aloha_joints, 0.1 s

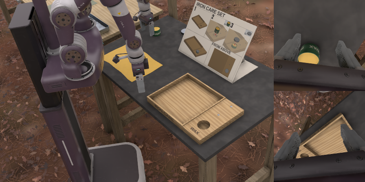R joints -3 1 44 120 0 14 3, 303 -175 1027, 0 0 -100, 0 100 0, 94. L joints 46 66 20 65 0 30 -15, 389 529 861, 0 1 -100, -51 86 0, 82. Torso joints 836. Base. Camera 323 -1373 1993, -3 76 -64, 99 -8 -14
[0.801, 1.145, 0.344, 1.131, -0.005, 0.516, -0.264, 0.87, -0.053, 0.026, 0.765, 2.101, 0.002, 0.251, 0.051, 1.00, 0.836, 0.000, 0.000, 0.000]

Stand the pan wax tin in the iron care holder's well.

[0.775, 1.179, 0.319, 1.087, -0.006, 0.551, -0.237, 0.87, -0.053, 0.027, 0.764, 2.099, 0.002, 0.252, 0.052, 1.00, 0.836, 0.000, 0.000, 0.000]
